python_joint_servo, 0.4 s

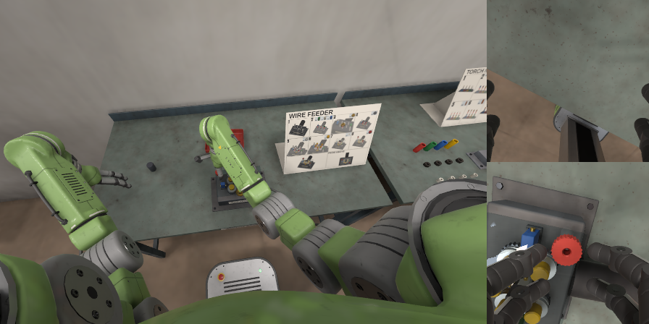R joints -27 15 24 71 125 142 138, 507 22 131, 0 0 -100, 97 23 0, 36, tips 18 -26 147, 18 26 146, -18 25 146, -18 -26 146. L joints 34 -20 83 50 119 149 -156, 419 424 218, 0 0 -100, 49 -87 0, 126, tips 18 74 147, 18 -74 147, -18 -74 147, -18 74 147. Torso joints 847. Base. Head -8 58. Camera 102 -8 830, 52 -8 -85, -14 -99 0
right.servo_j([-0.475, 0.266, 0.416, 1.237, 2.178, 2.475, 2.415])
right.gripper.move(0.036)
right.move_thumb(0.018, -0.026, 0.147)
right.move_index(0.018, 0.026, 0.146)
right.move_middle(-0.018, 0.025, 0.146)
right.move_ring(-0.018, -0.026, 0.146)
left.servo_j([0.590, -0.344, 1.456, 0.868, 2.072, 2.607, -2.720])
left.gripper.move(0.126)
left.move_thumb(0.018, 0.074, 0.147)
left.move_index(0.018, -0.074, 0.147)
left.move_middle(-0.018, -0.074, 0.147)
left.move_ring(-0.018, 0.074, 0.147)
torso.move(0.847)
base.move(0.000, 0.000, 0.000)
head.move(-0.141, 1.012)

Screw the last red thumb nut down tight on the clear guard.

right.servo_j([-0.474, 0.260, 0.512, 1.107, 2.240, 2.400, 1.877])
right.move_thumb(0.018, -0.027, 0.147)
right.move_middle(-0.018, 0.026, 0.146)
right.move_ring(-0.018, -0.025, 0.147)
head.move(-0.143, 1.009)
